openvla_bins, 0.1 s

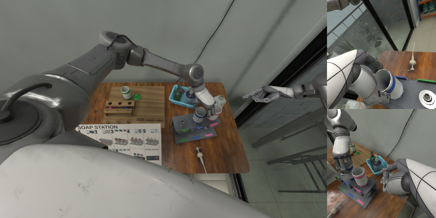R 452 -16 651, -48 70 53, -43 -71 56, 0, tips 27 85 103, 30 114 134, 5 43 70, -11 40 63. L 204 18 714, 0 54 84, -78 -53 34, 49, tips 13 -16 134, 27 -82 135, 7 -81 135, -11 -47 60. Base. Head 22 58. Camera 846, 0 -53 -85

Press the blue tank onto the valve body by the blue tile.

128 128 128 128 128 128 0 128 128 128 128 128 128 128 128 128 128 128 128 127 129 128 128 128 128 85 126 140 131 129 122 129 129 122 130 128 128 128 128 128 128 128 128
